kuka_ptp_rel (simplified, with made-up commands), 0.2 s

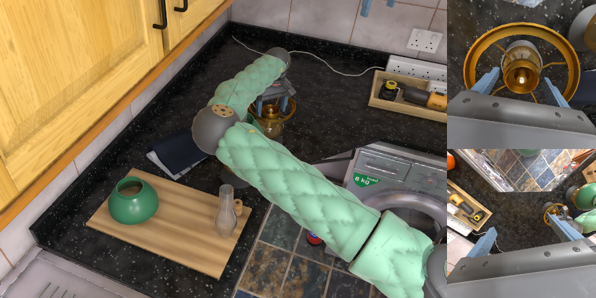R joints 140 48 -114 102 -56 98 -131, 689 -276 552, 0 0 -100, 0 100 0, 110. L joints 98 17 -104 81 -81 79 -132, 864 -64 153, 0 0 -100, 26 97 0, 88. Torso joints 717. Base. Camera 53 752 1027, 58 -43 -69, -59 -81 1

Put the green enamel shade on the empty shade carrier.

L: PTP_REL {A1 1.28, A2 0.21, A3 0.93, A4 0.18, A5 0.93, A6 1.48, A7 -0.06}
